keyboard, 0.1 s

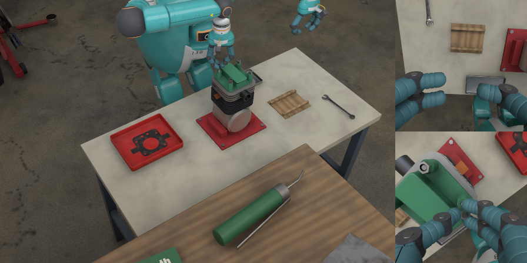R 74 1056 1257, 1 100 0, -99 1 11, 1, tips 0 -8 146, 12 9 147, -12 9 147. L 389 1024 1400, 0 100 -1, -84 0 -55, 32, tips 0 25 129, 12 -24 130, -12 -24 130. Base. Camera 1374, 0 75 66, 100 1 0

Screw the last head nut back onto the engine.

R> f2 x1 L> x1
